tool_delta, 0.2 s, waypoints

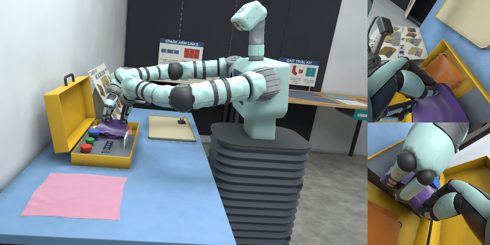R -294 394 1299, -17 99 -2, -13 -4 -99, 0, tips 12 30 106, 17 42 105, 4 42 105. L -221 394 1303, -16 99 -1, 26 3 -97, 0, tips 12 -29 106, 18 -41 105, 4 -43 105. Base. Camera 488, 3 28 96, 99 -11 0

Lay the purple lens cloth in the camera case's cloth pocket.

R497481505500501500501t503520493i500490496m500496498 L504481506500501500500t502481494i499509497m500505498 B500500500
